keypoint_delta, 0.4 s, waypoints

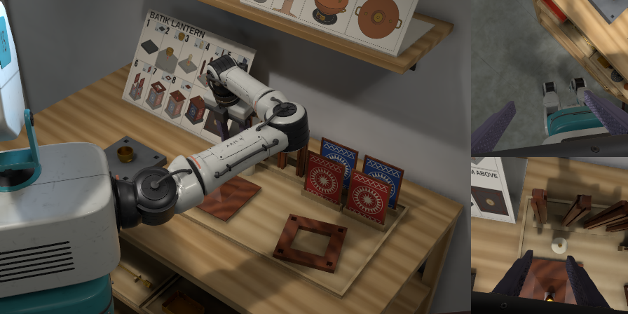R 16 1055 1417, 14 97 19, 80 1 -60, 62. L -542 780 1068, 0 100 0, 97 0 25, 128. Base. Camera 1991, 1 61 79, 100 -1 0

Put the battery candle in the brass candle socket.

R523511497506499504504498501 L500500500 B500500500
